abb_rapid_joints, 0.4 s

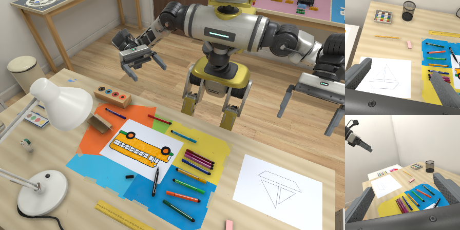R joints -11 43 25 140 -72 57 -39, 342 -170 326, 46 88 -11, 89 -46 6, 110. L joints 3 76 32 140 -100 93 35, 367 329 339, 66 -5 -75, -11 -99 -4, 110. Torso joints 380. Base. Camera 840 168 777, -59 -29 -75, -44 90 -1
T_ROB_R: MoveAbsJ [-11.2,42.6,24.9,139.7,-72.1,57.3,-39.2], vmax, fine, tool0;
T_ROB_R: g_MoveTo 110.0;
T_ROB_L: MoveAbsJ [3.2,75.6,32.4,139.9,-100.1,92.7,34.9], vmax, fine, tool0;
T_ROB_L: g_MoveTo 110.0;
Set_torso [379.7];
Set_base [0.0,0.0,0.0];

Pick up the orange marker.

T_ROB_L: MoveAbsJ [1.9,74.8,28.6,139.1,-101.6,87.7,30.2], vmax, fine, tool0;
T_ROB_L: g_MoveTo 70.0;
